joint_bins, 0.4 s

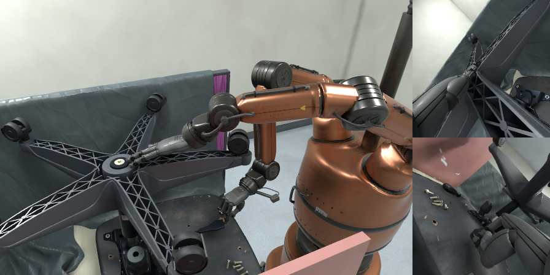R joints -16 65 -9 119 2 -65 -12, 524 -13 858, 45 13 -88, 85 23 47, 0, tips 18 37 67, 14 41 105, 5 37 62, -9 33 56. L joints -11 56 12 51 -31 34 2, 708 -3 1123, 15 -7 -99, -91 38 -17, 27, tips 47 -87 63, 22 -120 82, 4 -133 81, -15 -122 81. Torso joints 153. Camera 868 600 1593, -35 -78 -52, -92 40 1

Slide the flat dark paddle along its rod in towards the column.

128 122 127 116 127 145 128 0 128 128 128 129 124 127 128 128 128 128 128 128 128 127 128 129 128 128 128 75 128 128 128 128 128 127 128 131 132 128 128 128 128
